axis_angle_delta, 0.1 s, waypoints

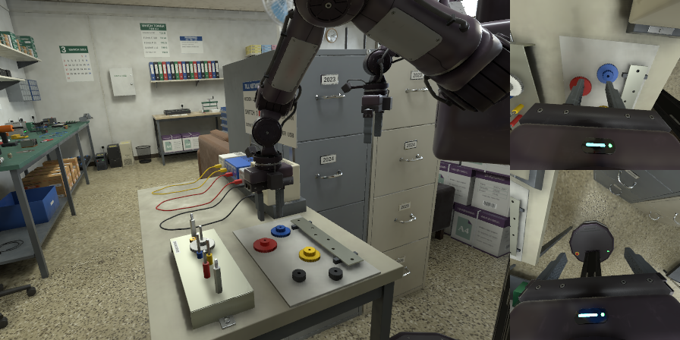R 301 -61 215, 0 0 -100, 0 -100 0, 110. L 454 292 70, 0 0 -100, -53 -85 0, 40. Base. Camera 95 846 372, 56 -78 -27, -82 -57 -5

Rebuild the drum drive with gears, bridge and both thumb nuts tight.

right position: 0.0 0.0 0.0; rotation: 0.67 -0.74 0.08 0.1
left position: -0.6 -1.4 -0.7; rotation: -0.13 -0.41 0.90 0.4
base: 0.0 0.0 0.0
